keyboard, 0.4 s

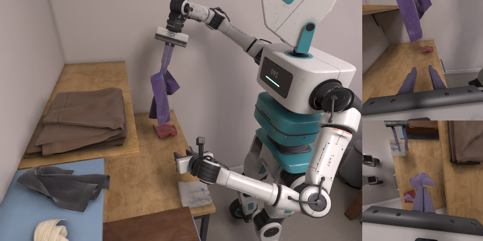R -66 373 946, -24 95 -18, -97 -24 5, 2. L 21 640 718, -29 47 83, 94 0 33, 41. Base. Camera 1575, 1 55 83, 100 -3 0

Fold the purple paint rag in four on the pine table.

R> d22 f61 s29 i6 q9 l1
